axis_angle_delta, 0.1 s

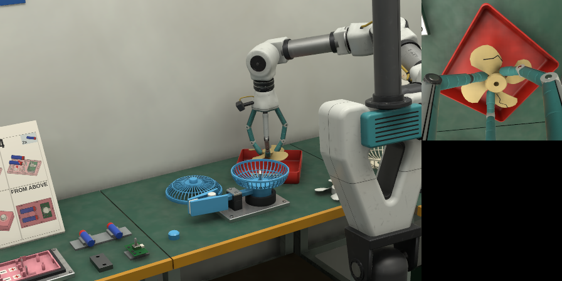R 674 -84 869, 5 -8 -100, 88 -47 8, 29, tips 0 -14 196, 22 9 199, -23 11 199. Camera -1064 831 1624, 87 -36 -34, -40 -92 -4

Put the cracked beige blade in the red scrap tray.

position: 0.2 -0.4 -1.5; rotation: 1.00 0.08 -0.03 0.6; gripper: 1.5; thumb: 0.0 0.3 0.0; index: -1.8 -0.5 -0.5; middle: 1.9 -0.5 -0.5
